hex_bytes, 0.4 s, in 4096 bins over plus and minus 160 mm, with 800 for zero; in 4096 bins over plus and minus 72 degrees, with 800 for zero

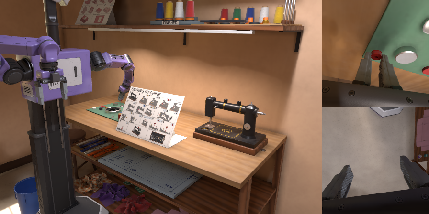R -449 294 1086, 0 100 0, 63 0 77, 94. L -340 595 2216, -39 89 22, -50 0 -87, 19. Base. Camera 1445, 0 29 96, 100 -1 0

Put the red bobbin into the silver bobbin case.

800800800800800800000B646C14EC85B86C881FFF800800800
